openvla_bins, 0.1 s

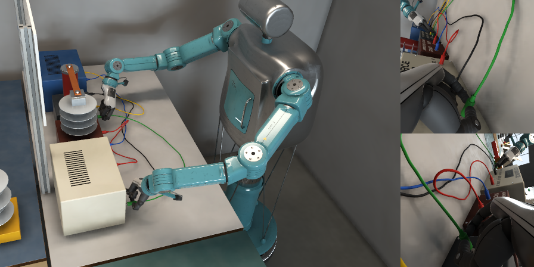R -420 -67 1832, -55 75 36, 36 61 -71, 2, tips 18 34 106, 19 57 108, 6 45 63. L -236 241 1476, -51 78 35, 36 57 -74, 2, tips 18 -34 107, 19 -57 108, 6 -45 65. Base. Camera 1158, 13 -78 -61

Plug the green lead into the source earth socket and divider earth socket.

127 128 127 128 128 128 0 128 128 128 128 128 128 128 128 128 127 129 128 128 128 128 0 128 128 128 128 128 128 128 128 128 128 128 128
